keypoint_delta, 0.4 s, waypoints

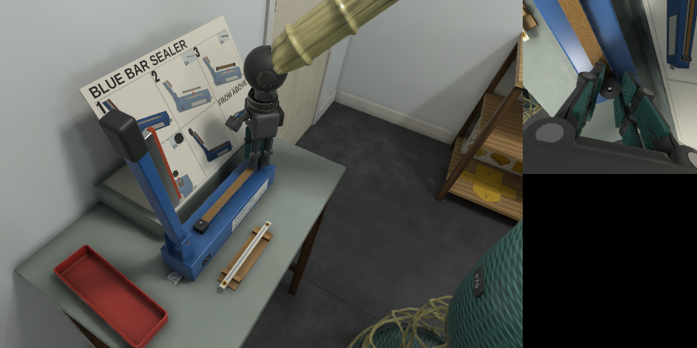R 34 556 595, 0 100 0, -32 0 95, 24. Camera 657, 6 72 69, 100 -8 0

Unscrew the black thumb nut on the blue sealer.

R500500499502500529498500472
